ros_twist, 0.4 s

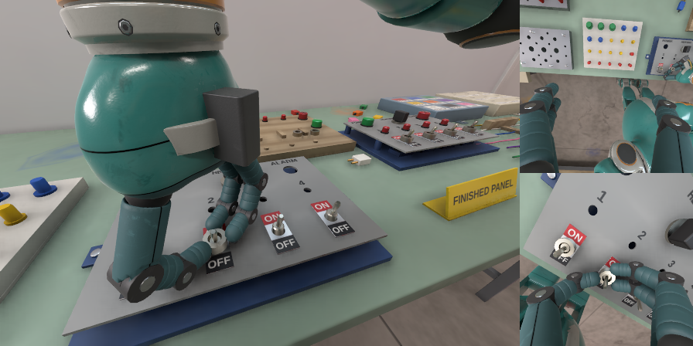R 305 -21 36, 2 -3 -100, 67 -75 4, 12, tips 0 -16 129, 12 13 131, -12 13 130. L 306 315 390, 0 0 -100, 0 -100 0, 126, tips 0 75 145, 12 -74 147, -12 -74 147. Base. Head -18 33. Camera 193 -27 182, 80 -26 -55, -30 -95 0

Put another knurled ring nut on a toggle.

right_twist: {linear: {x: -0.001, y: 0.001, z: 0.000}, angular: {x: -0.01, y: 0.00, z: -0.55}}
right_gripper: {position: 0.014}
right_thumb: {thumb_x: 0.000, thumb_y: -0.009, thumb_z: 0.003}
right_index: {index_x: 0.000, index_y: 0.006, index_z: 0.001}
right_middle: {middle_x: 0.000, middle_y: 0.012, middle_z: 0.003}
left_twist: {linear: {x: 0.000, y: 0.000, z: 0.000}, angular: {x: 0.00, y: 0.00, z: 0.00}}
left_gripper: {position: 0.126}
left_thumb: {thumb_x: 0.000, thumb_y: 0.000, thumb_z: 0.000}
left_index: {index_x: 0.000, index_y: 0.000, index_z: 0.000}
left_middle: {middle_x: 0.000, middle_y: 0.000, middle_z: 0.000}
cmd_vel: {linear: {x: 0.000, y: 0.000}, angular: {z: 0.000}}
head: {pan: 0.00, tilt: 0.00}
